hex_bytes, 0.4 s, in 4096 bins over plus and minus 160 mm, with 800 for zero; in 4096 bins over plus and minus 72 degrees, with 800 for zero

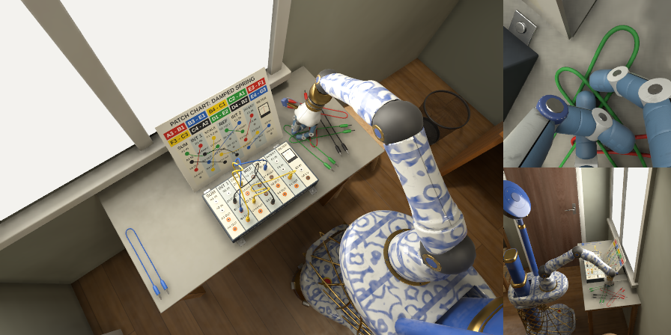R 170 981 522, -26 94 -22, 72 34 60, 19, tips 0 28 102, 12 5 144, -11 5 144. Base. Camera 995, 1 93 37, 100 -1 0

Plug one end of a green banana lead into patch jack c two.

8008008008008008009D080080080089F8C283A7408AE83B800800800
